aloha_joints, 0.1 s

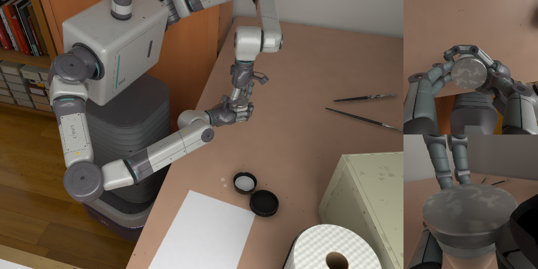R joints 72 42 -71 113 -131 12 -74, 568 98 904, 46 88 -12, 89 -46 1, 0, tips 0 -9 141, 12 2 141, -12 0 142. L joints 133 28 -108 93 -67 85 -29, 549 52 950, -1 0 -100, 2 -100 0, 55, tips 0 35 145, 12 -37 147, -12 -39 146. Torso joints 132. Camera 919 -801 1728, -36 60 -71, 85 53 1
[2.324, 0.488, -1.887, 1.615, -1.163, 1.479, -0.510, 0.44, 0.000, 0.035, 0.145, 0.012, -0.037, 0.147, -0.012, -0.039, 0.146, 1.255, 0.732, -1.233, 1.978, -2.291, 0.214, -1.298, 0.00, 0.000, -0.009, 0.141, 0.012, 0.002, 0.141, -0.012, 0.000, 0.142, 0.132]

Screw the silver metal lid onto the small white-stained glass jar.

[2.321, 0.488, -1.889, 1.616, -1.167, 1.474, -0.511, 0.47, 0.000, 0.037, 0.145, 0.012, -0.039, 0.146, -0.012, -0.041, 0.146, 1.256, 0.730, -1.227, 1.983, -2.292, 0.236, -1.297, 0.00, 0.000, 0.012, 0.130, 0.012, -0.007, 0.138, -0.012, -0.012, 0.136, 0.132]
